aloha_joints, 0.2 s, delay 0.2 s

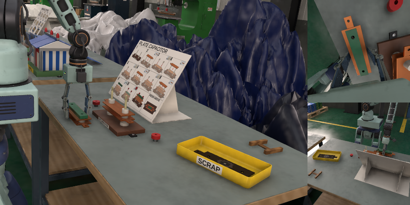R joints -74 49 -34 117 55 31 89, 327 301 22, 0 0 -100, 100 0 0, 66. Torso joints 403. Base. Camera -69 -895 457, 50 82 -29, 86 -50 9
[-1.295, 0.860, -0.597, 2.043, 0.966, 0.544, 1.557, 0.48, 0.403, 0.000, 0.000, 0.000]

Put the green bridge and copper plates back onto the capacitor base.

[-1.296, 0.860, -0.598, 2.043, 0.966, 0.544, 1.558, 0.19, 0.403, 0.000, 0.000, 0.000]
